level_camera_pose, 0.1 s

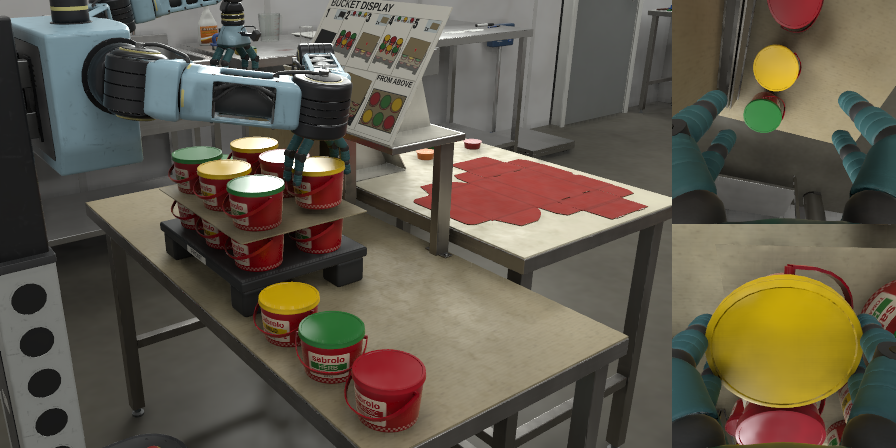R -41 431 1378, 0 100 0, -80 0 -60, 106, tips 20 -60 132, 19 62 132, -19 62 132, -19 -61 132. L -265 326 1875, 0 100 0, -62 0 -79, 86, tips 19 50 131, 19 -52 131, -19 -50 131, -19 51 131. Base. Camera 675, 0 37 93, 100 1 0
R490608595500600500420500440106t500500500i500500500m500500500r500500500 L434582719500600500438500421086t500500500i500500500m500500500r500500500 B500500500

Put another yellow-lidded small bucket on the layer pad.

R490610595500600500420500440091t498540502i503435495m503435495r503561496 L434582719500600500438500421067t500489500i500511500m500512500r500490500
